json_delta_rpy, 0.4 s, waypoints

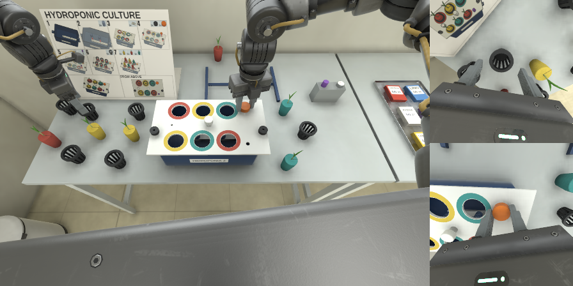R 512 -156 960, -1 0 -100, 15 -99 0, 34. L 615 403 935, 0 1 -100, -88 -47 0, 75. Base. Camera 116 -8 1443, 49 -6 -87, -12 -99 0

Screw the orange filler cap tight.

{"right": {"position": {"x": 0.0, "y": 0.0, "z": 0.4}, "rotation": {"roll": -0.5, "pitch": -0.3, "yaw": -52.6}, "grip": 0.01}, "left": {"position": {"x": 0.1, "y": 0.1, "z": -0.5}}, "base": {"forward": -0.1, "left": 0.0, "turn_left": 0.0}}
